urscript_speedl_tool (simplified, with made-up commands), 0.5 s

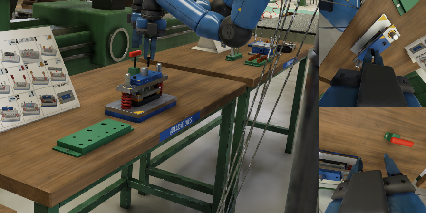R -69 340 1879, -5 100 2, 11 -1 99, 65. L -15 324 1575, -2 100 1, -99 -2 -10, 12. Base. Camera 529, 2 30 95, 100 -7 0

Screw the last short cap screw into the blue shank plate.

right: speedl(in_tool([0.000, 0.000, 0.000, 0.00, 0.00, 0.00]), a=5)
right: rq_move(79)
left: speedl(in_tool([-0.154, -0.053, 0.033, 0.02, 0.02, -0.84]), a=5)
left: rq_move(255)
set_base([0.000, 0.000, 0.000])
